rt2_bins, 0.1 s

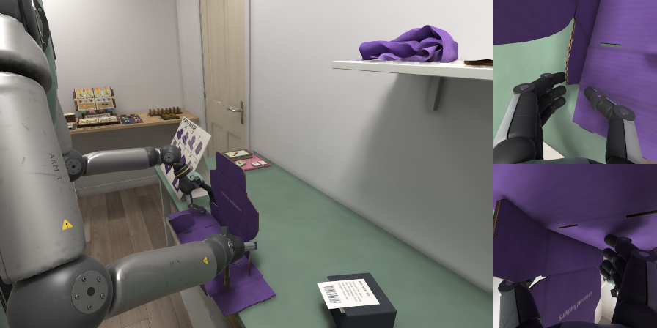R 483 -95 43, 54 63 -55, -81 57 -15, 89, tips 0 -54 145, 23 53 147, 0 52 147, -23 53 147. L 525 190 36, 42 -36 -84, -91 -11 -40, 28, tips 0 24 145, 23 -22 147, 0 -22 146, -23 -22 147. Base. Camera 133 -746 591, 48 80 -36, 85 -52 -1

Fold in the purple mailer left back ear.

0 128 128 128 128 128 128 78 128 128 128 128 128 128 128 128 128 128 128 128 118 125 128 132 130 128 198 128 128 128 128 128 128 128 128 128 128 128 128 128 128 128
